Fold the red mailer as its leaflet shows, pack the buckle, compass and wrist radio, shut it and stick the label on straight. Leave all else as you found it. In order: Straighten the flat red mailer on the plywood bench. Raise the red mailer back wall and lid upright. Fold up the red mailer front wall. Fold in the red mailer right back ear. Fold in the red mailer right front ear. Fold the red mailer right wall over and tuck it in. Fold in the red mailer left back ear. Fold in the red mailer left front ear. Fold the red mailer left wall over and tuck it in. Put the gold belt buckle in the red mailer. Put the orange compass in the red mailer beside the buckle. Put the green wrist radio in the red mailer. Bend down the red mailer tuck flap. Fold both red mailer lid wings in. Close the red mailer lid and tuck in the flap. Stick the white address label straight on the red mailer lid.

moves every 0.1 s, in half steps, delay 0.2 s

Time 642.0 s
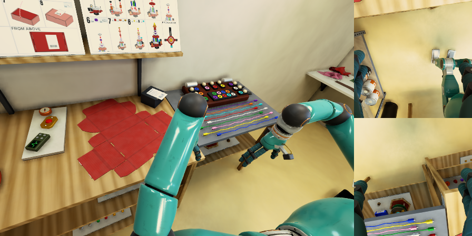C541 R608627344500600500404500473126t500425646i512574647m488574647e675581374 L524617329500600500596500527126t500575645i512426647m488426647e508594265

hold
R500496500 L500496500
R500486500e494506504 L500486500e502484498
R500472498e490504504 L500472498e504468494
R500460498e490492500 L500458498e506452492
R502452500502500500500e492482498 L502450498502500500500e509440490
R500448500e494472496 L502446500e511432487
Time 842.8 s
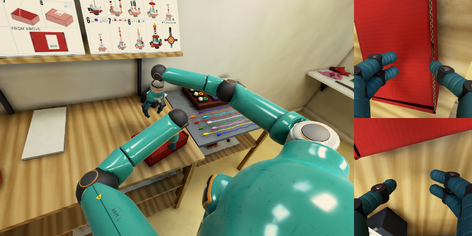C541 R496642417492600504414495450047t500468645i512532647m488532647e570583393 L512645374494592539553536423044t500532646i512470646m488471646e472604295

R552498580506548540500t500504500i500497500m500497500 L433488519520500467500
R552502578504548544500t500511497i500491498m500491498 L433490519520500467500
R548502578500546546500t500502500i500498500m500498500 L433488521520500469500
R548504578498544546500t500497501i500501501m500501501 L433490519520500469500
R550504578494542548500 L433490519520500467500
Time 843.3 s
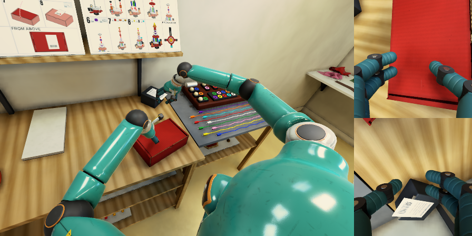C541 R508638438462591518408464488026t500479644i512523645m488523645e598583402 L495641380521580556563533430045t500532646i512470646m488470646e462610279

R546508576492540548500 L439492519518500469500
R534522576490536547500m500501500 L463496512513500481500
R520538573490528543500 L488500505506500494500
R497552554493518528500
R480556533499508512500
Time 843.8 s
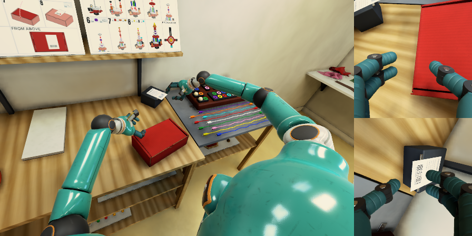C541 R518641459436570530433429523035t500473645i512526647m488526647e618591402 L481639384538563567570527434045t500532646i512470646m488470646e461615272

R479538513500502504500e468520496 L500500500
hold
R500500500
hold
hold
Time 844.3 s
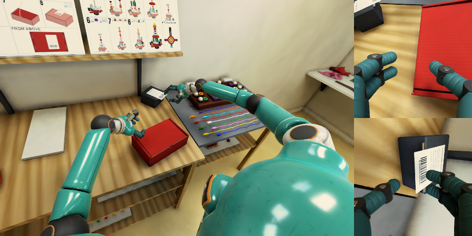C541 R514649465431564533442423528035t500473645i512526647m488526647e613599400 L481638384538563567570528434045t500532646i512470646m488470646e461615272

hold
R498500500
hold
hold
hold
R488502505t500505500i500495500m500495500
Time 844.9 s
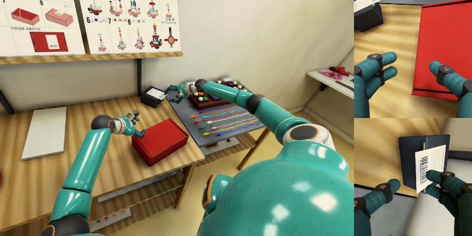C541 R514650465431565533442424528035t500473645i512526647m488526647e612600400 L481639384538563567570528434045t500532646i512470646m488470646e461615272

R478506509
R475508511i500495500m500495500
R475508513t500505500i500495500m500495500
R475508511500502500500i500495500m500495500
R476506509t500505500i500495500m500495500
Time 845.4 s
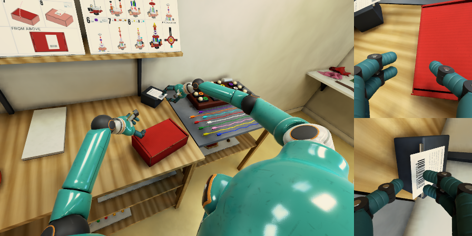C541 R510651467431565533442424528026t500478645i512521647m488521647e607601400 L481639384538563567570528434045t500532646i512470646m488470646e461615272

R486506507t500505500i500495500m500495500
Ri500495500m500495500
Rt500505500i500495500m500495500
Rt500504500i500494500m500495500
R500500500t500505500i500494500m500495500
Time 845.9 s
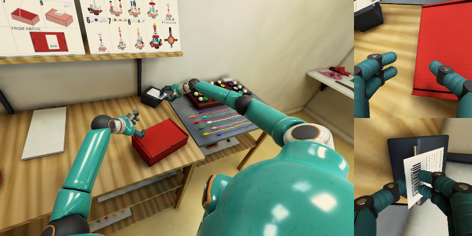C541 R506652469431564533442424529012t500485645i512514647m488514647e600602398 L481639384538563567570528434045t500532646i512470646m488470646e461615272

Rt500505500i500494500m500495500
Rt500505500i500494500m500494500
Rt500505500i500499499m500499499
Rt500503498i500495497m500496498
Rt500508496i500491496m500493496
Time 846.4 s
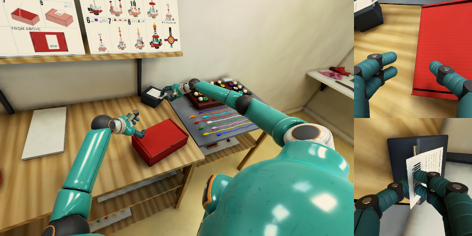C541 R506652469431564533442423528002t500490646i512509648m488509648e600602399 L481639384538563567570528434045t500532646i512470646m488470646e461615272

Rt500511494i500487495m500489495
Rt500512494
R500500500
R498488500
R496470502
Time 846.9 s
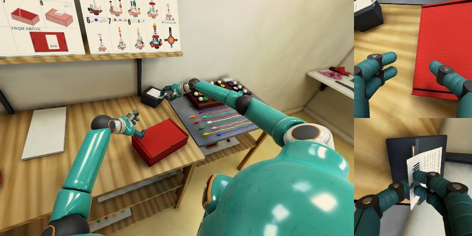C541 R506651469431564534443423528000t500492645i512508647m488508646e600602399 L481639384538563567570528434045t500532646i512470646m488470646e461615272

R496452502
R498440502t500509496
R498428502
R496422500
R496416502
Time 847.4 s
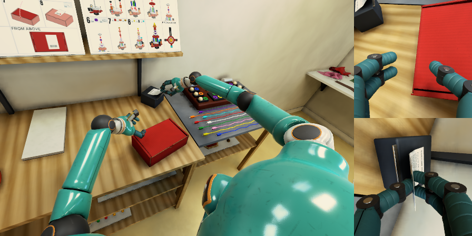C541 R505641470431565533442424529000t500494644i512506647m488506646e601597400 L481639384538563567570528434045t500532646i512470646m488470646e461615272

R496422502e502456508
R498452500
R500484500
hold
hold
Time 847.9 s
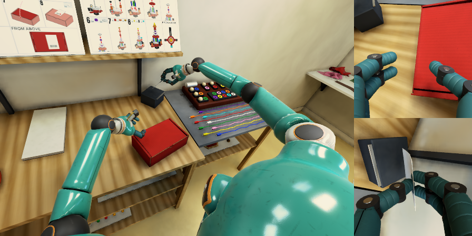C541 R505623470431565534442424528000t500493644i512506647m488506646e602587402 L481639384538563567570528434045t500532646i512470646m488470646e461615272

R502498462500506500500
R506498422500512498500
R509500397500514498500
R509502391498514500500
R506500386498516500500
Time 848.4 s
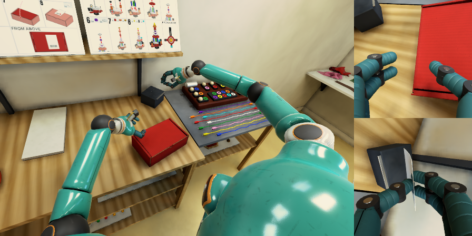C541 R506623459434565537443424531000t500493644i512506647m488506646e609586403 L481639384538563567570528434045t500532646i512470646m488470646e461615272

R508500383498516498500
R508500383498516498500
R506500386500516500500
R506500386500516502500
R508500385500516502500
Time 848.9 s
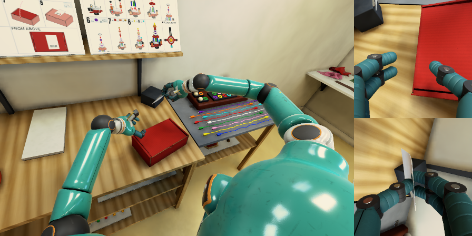C541 R509623428441566546448425540000t500493644i512506647m488506646e619585402 L481639384538563567570528434045t500532646i512470646m488470646e461615272

R508500383500516500500
R508500383500516500500e440524497
R505514400500514500500e440528493
R504540426500510500500e451540488
R504540456500506500500
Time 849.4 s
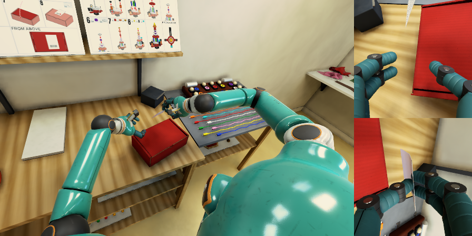C541 R512623397447564555455424547000t500493644i512506647m488506646e610592402 L481639384538563567570528434045t500532646i512470646m488470646e461615272

R503522482
hold
hold
hold
hold
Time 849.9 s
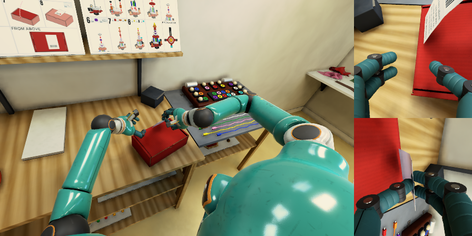C541 R513629389449564557458423548000t500493644i512506647m488506646e603598400 L481638384538563567570528434045t500532646i512470646m488470646e461615272

R502514498 L508502504
R504528496t500508497i500490495 L514502505
R507534490 L518502507
R513528485 L516502507
R515526481 L516504507
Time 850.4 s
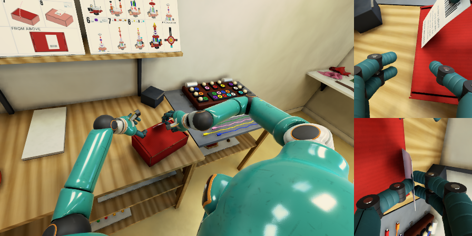C541 R513633389449565557457424548000t500493644i512506646m488506646e603600399 L483639385538563567570527434045t500532646i512470646m488470646e462616272

R515526481 L516502507500502500500
R515528483 L518502507
R513530485 L518502509
R509528490e502512496 L517506511
R508524492e500508496 L517508513e505498512
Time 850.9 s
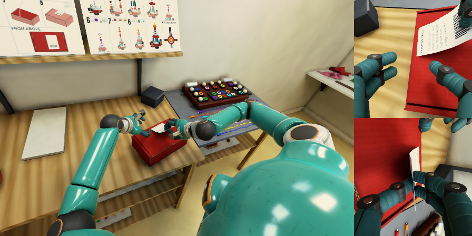C541 R517640384449565557457424549000t500493644i512506646m488506646e605605398 L488640387539564567570527434045t500532646i512470646m488470646e463616275

R506522494e502510496 L517510515e507496512
R506520494500500500500 L519508517
R504514496 L529516523
R502506498 L536522530
L527524523
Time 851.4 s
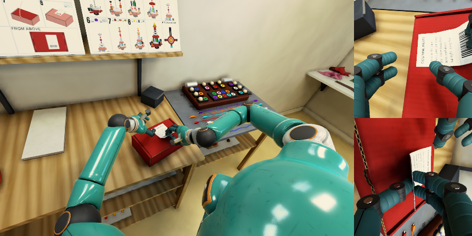C541 R519647382449565557457424549000t500493644i512506646m488506646e607609397 L493642391539564567570527434045t500532646i512470646m488470646e466616278

L513524511
L504524504
L502520502
L500514500500500500500
hold
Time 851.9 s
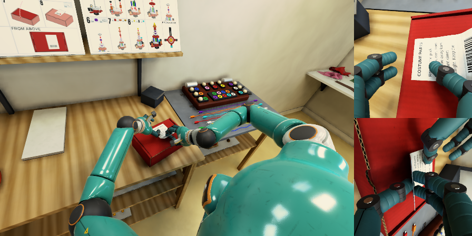C541 R519647382449565557458424549000t500493644i512506646m488506646e607609396 L498648396539563567570527434044t500531645i512470646m488470646e470618283

L498512500
hold
Rt500506497i500492496m500494498
R496498506t500502499i500497499m500498499 Lt500503501
R493496510t500499500i500501500m500501500
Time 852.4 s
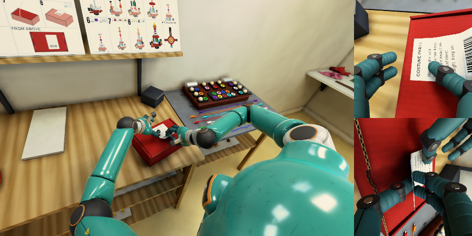C541 R519647382449565557457424549000t500493644i512506646m488506646e607609396 L498648396539563567570527434043t500530645i512470646m488470646e471619283

R491496512t500498500i500502500m500502500
R491496510t500496500i500504500m500503500 Lt500504501
Rt500495500i500505500m500504500
Rt500487501i500512500m500510500
R500500502t500486501i500510500 Lt500505501
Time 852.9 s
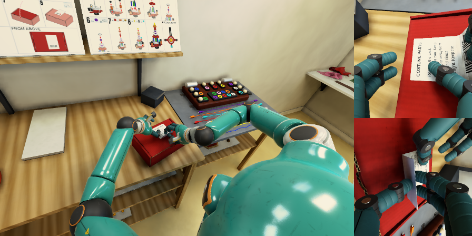C541 R517646384449565557457424549001t500491644i512508647m488509646e606609397 L498648396539563567570527434043t500530645i512470646m488470646e471619283

Rt500485501m500507500
Rt500488501
Rt500491502
Lt500506501
Rt500497502m500501501 Lt500506502
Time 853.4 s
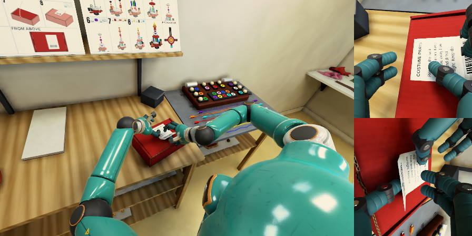C541 R518646383449565557457424549025t500476644i512519647m488518646e606608397 L498648396539563567570527434043t500530645i512470646m488470646e471619283

Rt500499502
Rt500501501 Lt500507502
Rt500502501
R500502502t500502501
R502502498t500502501
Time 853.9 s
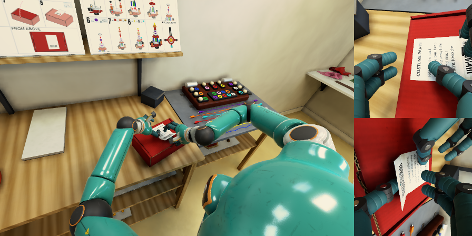C541 R518646383449565557457424549027t500475646i512519647m488520647e606608397 L498648396539563567570527434044t500530646i512470646m488470646e471619283

R506502496t500502500 Lt500507501
R506502494
R500500502t500503499 L500500500500500500500t500507501
Lt500507501
R498498502
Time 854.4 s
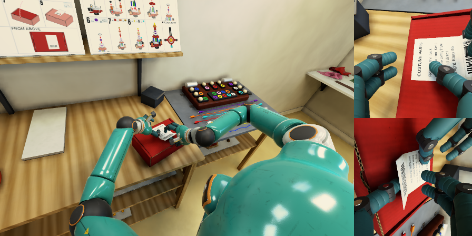C541 R518646383449564557458424549025t500477647i512519647m488520647e607609396 L498648396539563567570527434045t500531646i512470646m488470646e471619283

Rt500502499
L500504500t500502500
Lt500501500
Rt500502499i500497500m500496499
Rt500501500i500495500m500494500 L500508500t500499500
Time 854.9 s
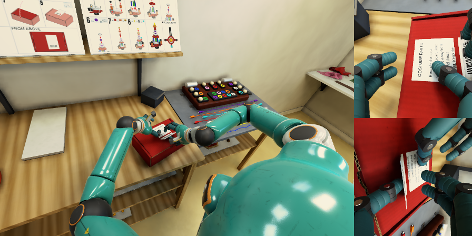C541 R518646383449564557458424549023t500479646i512519647m488520647e606609397 L498648396540563567570527434049t500535646i512470646m488470646e471619283

R500498498i500495500 L500510500
R500496498i500495500m500495500 L500514500t500498500
R500496500i500495500m500494500 L498516500
Ri500495500m500494500 L498516500t500498500
Ri500495500m500494500
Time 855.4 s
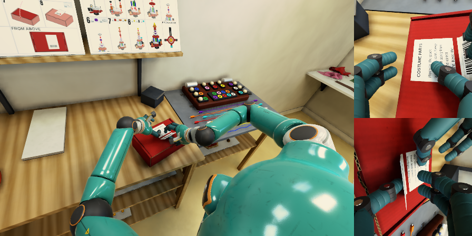C541 R518646383449565557457424548018t500478646i512514647m488513647e606609397 L498648396540562567570526434047t500534646i512470646m488470646e471619283

Ri500495500m500494500
Ri500495500 Lt500499500
Rt500504499i500498499m500498499
Rt500508498i500496498m500496498 Lt500499501
Rt500506500i500498500m500499500
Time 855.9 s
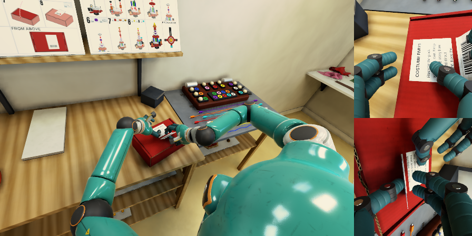C541 R518645383449564557457424549009t500480646i512507647m488505647e606609397 L498648396541562567570526433045t500532645i512470646m488470646e471619283

Rt500504500
Rt500503501
Rt500505500
Rt500505500
R498502504t500506500
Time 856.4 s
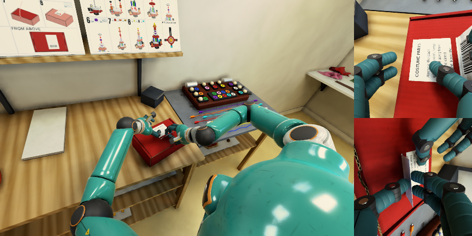C541 R518645383449565557457424549000t500487646i512505647m488505647e606609397 L498648396541562567570526433045t500532646i512470646m488470646e471619283

Rt500502499m500498499
Rt500505497i500494497m500493497
Rt500509495i500489495m500489495
Rt500513493i500488494m500488494
Rt500507497i500494498m500494498
